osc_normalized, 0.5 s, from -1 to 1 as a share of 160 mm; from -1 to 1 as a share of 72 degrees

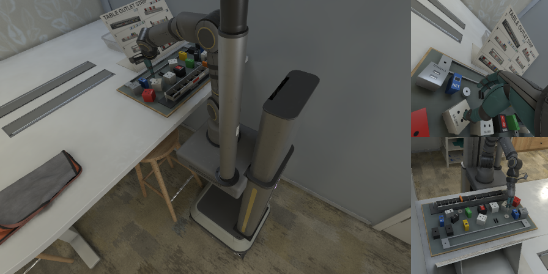R 485 -30 1095, 0 -1 -100, 87 -50 0, 56, tips 13 5 105, 18 74 105, 3 73 105. Base. Camera -245 470 1607, 42 -48 -77, -80 -60 -6

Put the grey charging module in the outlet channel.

[0.206, 0.374, -0.063, 0.001, 0.001, 0.197, -0.39, 0.000, 0.000, 0.000, 0.000, 0.000, 0.000, 0.000, 0.000, 0.000, 0.000, 0.000, 0.000]
